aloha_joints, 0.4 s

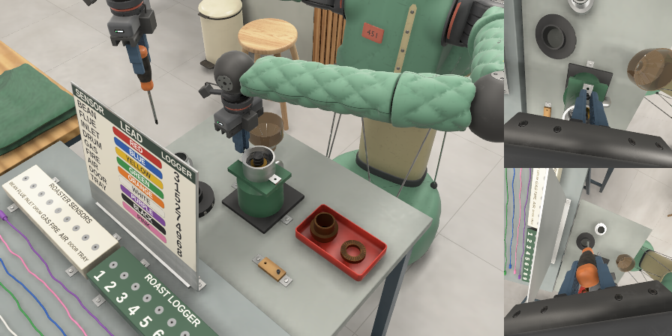R joints 118 49 -92 94 109 -107 -67, 768 -305 403, 0 1 -100, -91 -41 -1, 29. L joints 107 16 -99 103 -75 83 -15, 674 -138 170, 0 0 -100, -99 17 0, 8. Torso joints 514. Camera 1343 394 989, -55 -42 -72, -56 83 -5
[1.874, 0.278, -1.720, 1.790, -1.312, 1.448, -0.268, 0.07, 2.055, 0.860, -1.609, 1.642, 1.910, -1.859, -1.163, 0.26, 0.514]

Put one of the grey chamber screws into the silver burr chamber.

[1.856, 0.274, -1.732, 1.794, -1.332, 1.433, -0.262, 0.06, 2.055, 0.860, -1.608, 1.642, 1.911, -1.859, -1.164, 0.21, 0.514]
